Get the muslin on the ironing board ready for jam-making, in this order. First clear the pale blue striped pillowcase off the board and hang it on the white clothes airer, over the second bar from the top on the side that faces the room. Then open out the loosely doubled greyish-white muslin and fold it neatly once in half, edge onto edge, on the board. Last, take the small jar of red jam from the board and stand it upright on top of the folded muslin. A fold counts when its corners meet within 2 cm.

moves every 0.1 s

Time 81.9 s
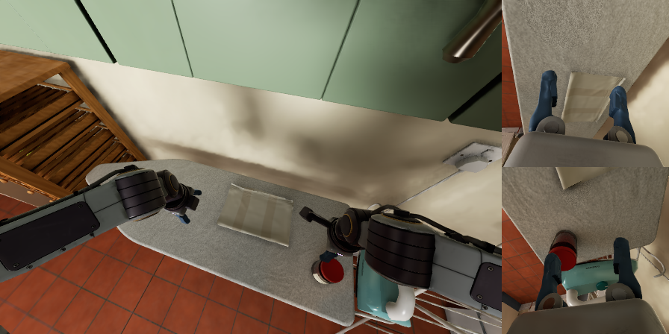C555 R553622272502600508531492595072e595549235 L456623299505598517528482594072e419549246 E500555

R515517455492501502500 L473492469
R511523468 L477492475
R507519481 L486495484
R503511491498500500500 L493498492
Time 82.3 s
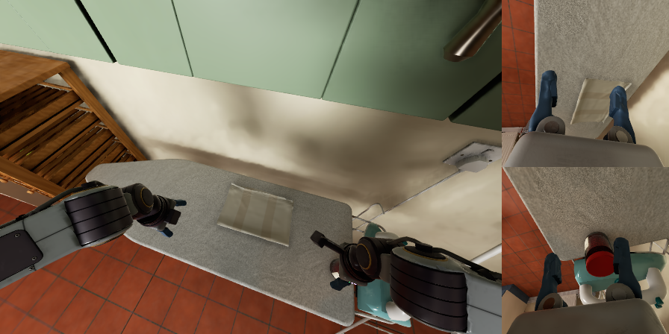C555 R557628259500600501532499595072e602553230 L447621290506598517528482594072e410548238 E500555

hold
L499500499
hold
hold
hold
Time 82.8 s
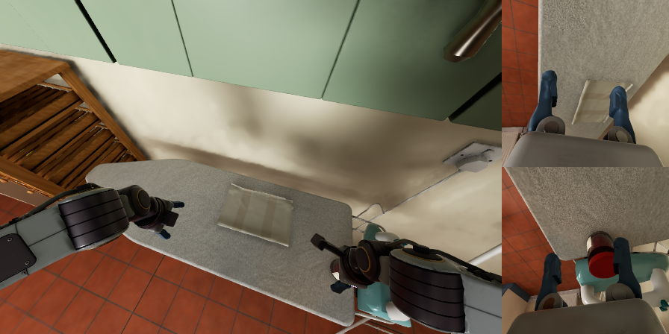C555 R557629258500600500532500595072e602553231 L447621289505598517528483594072e409548237 E500555

R518496501
R534493501
R542497501
R536503500
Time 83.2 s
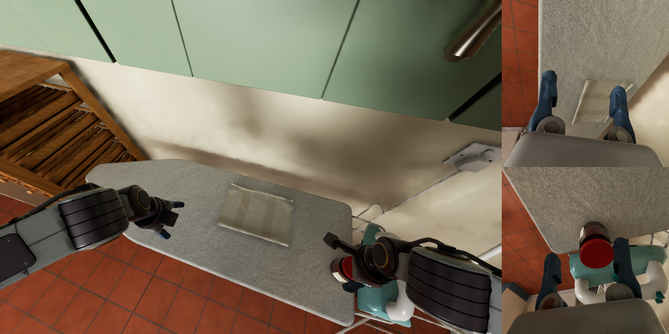C555 R565628259499600500532500595072e607556225 L447621289505598516528483594072e409548237 E500555

R524505500
hold
hold
hold
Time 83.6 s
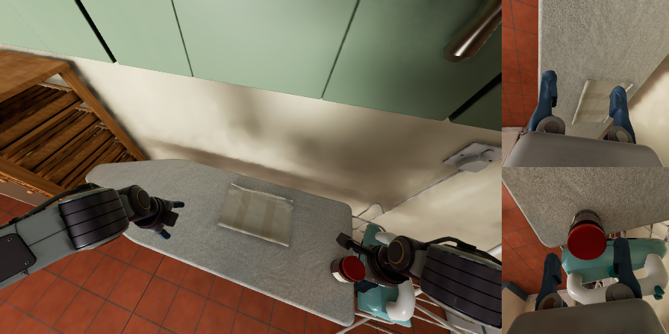C555 R571629259500600500532500595072e611560222 L447621289505598517528483594072e409548237 E500555

hold
R500502500
R500504500
R500506500
R501507500
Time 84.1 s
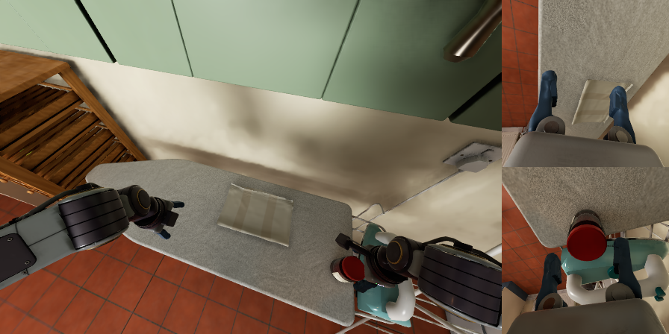C555 R572630259500600500532500595072e611560223 L447621289505598516528483594072e409548237 E500555

R501507500
R501507500
R501507500
R500507500
